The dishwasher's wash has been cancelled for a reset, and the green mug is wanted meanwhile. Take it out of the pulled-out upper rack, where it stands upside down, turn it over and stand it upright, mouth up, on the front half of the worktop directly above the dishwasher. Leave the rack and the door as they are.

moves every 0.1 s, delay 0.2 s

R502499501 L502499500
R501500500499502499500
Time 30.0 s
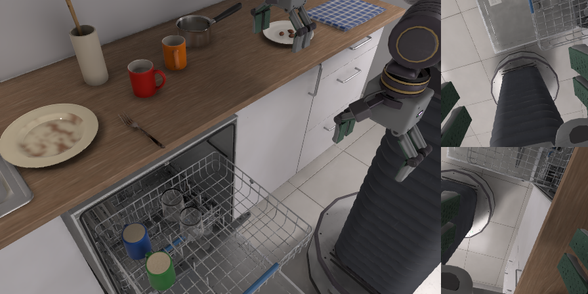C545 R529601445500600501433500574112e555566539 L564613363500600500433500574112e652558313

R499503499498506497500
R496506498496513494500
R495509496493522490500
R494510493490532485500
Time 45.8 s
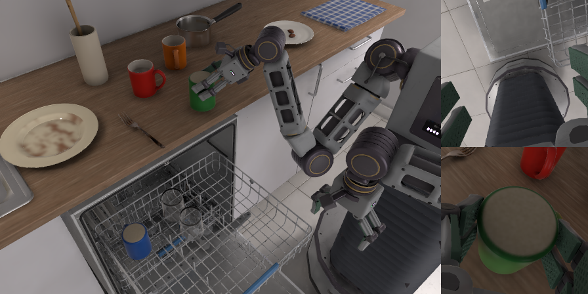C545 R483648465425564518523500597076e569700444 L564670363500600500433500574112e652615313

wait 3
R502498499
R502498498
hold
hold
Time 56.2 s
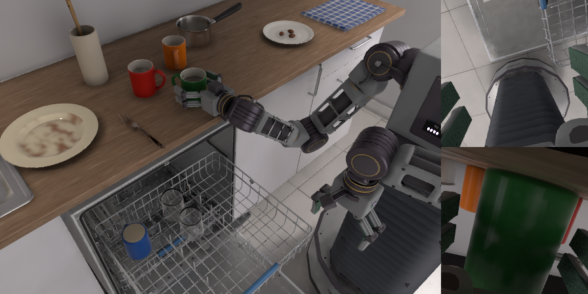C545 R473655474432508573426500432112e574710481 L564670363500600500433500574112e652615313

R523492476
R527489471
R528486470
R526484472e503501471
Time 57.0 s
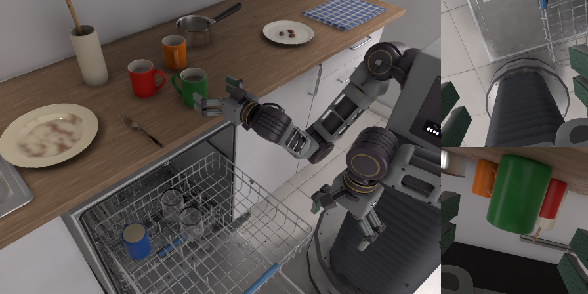C545 R489648456432508573427500432112e577712468 L564670363500600500433500574112e652615313

hold
hold
hold
hold
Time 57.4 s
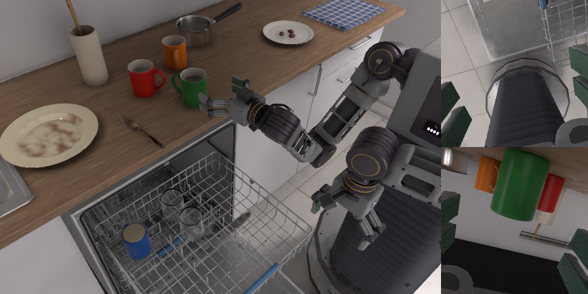C545 R493645453432509573427500432112e577711465 L564669363500600500433500574112e652615313

hold
hold
hold
hold
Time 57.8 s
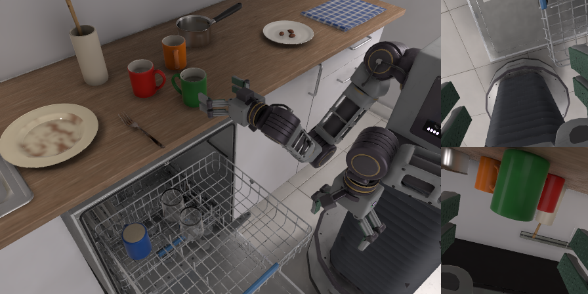C545 R492646453432509573427500432112e577711465 L564670363500600500433500574112e652615313

hold
hold
hold
hold
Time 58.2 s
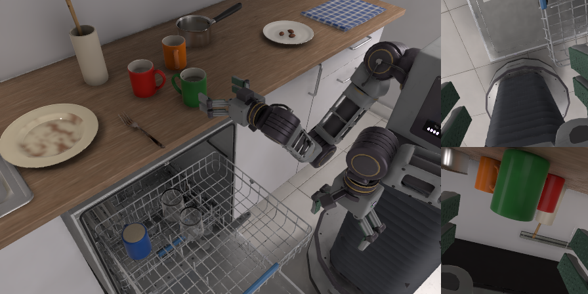C545 R492646453432509573427500432112e577711465 L564670363500600500433500574112e652615313

done
